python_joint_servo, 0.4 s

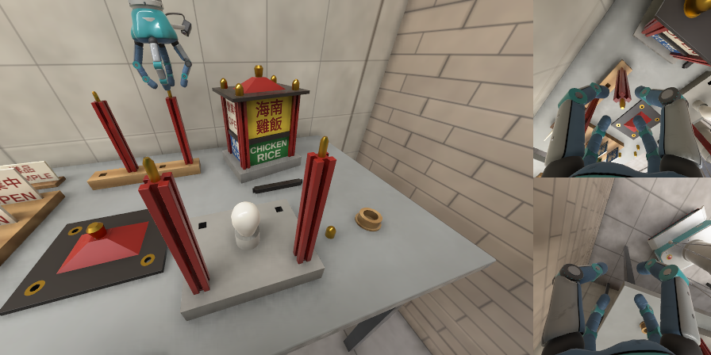R joints 81 88 -101 114 -89 60 120, 388 -418 130, 1 0 -100, -19 98 0, 55, tips 0 -34 123, 34 0 123, 0 34 123, -34 0 123. L joints 87 62 -82 71 -79 86 -34, 562 370 247, 0 -1 -100, 51 -86 0, 50, tips 0 32 123, 32 0 123, 0 -32 123, -32 0 123. Torso joints 416. Base. Head 15 35. Camera 162 22 305, 79 21 -58, 26 -97 0
right.servo_j([1.415, 1.543, -1.761, 1.993, -1.551, 1.046, 2.087])
right.gripper.move(0.055)
right.move_thumb(0.000, -0.034, 0.123)
right.move_index(0.034, 0.000, 0.123)
right.move_middle(0.000, 0.034, 0.123)
right.move_ring(-0.034, 0.000, 0.123)
left.servo_j([1.525, 1.090, -1.432, 1.236, -1.372, 1.500, -0.593])
left.gripper.move(0.050)
left.move_thumb(0.000, 0.032, 0.123)
left.move_index(0.032, 0.000, 0.123)
left.move_middle(0.000, -0.032, 0.123)
left.move_ring(-0.032, 0.000, 0.123)
torso.move(0.416)
base.move(0.000, 0.000, 0.000)
head.move(0.261, 0.612)

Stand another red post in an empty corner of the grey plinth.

right.servo_j([1.412, 1.540, -1.763, 1.991, -1.554, 1.043, 2.088])
left.servo_j([1.478, 1.099, -1.475, 1.285, -1.381, 1.413, -0.573])
left.gripper.move(0.034)
left.move_thumb(0.000, 0.023, 0.122)
left.move_index(0.021, 0.000, 0.122)
left.move_middle(0.000, -0.021, 0.122)
left.move_ring(-0.021, 0.000, 0.122)
torso.move(0.417)
head.move(0.260, 0.612)
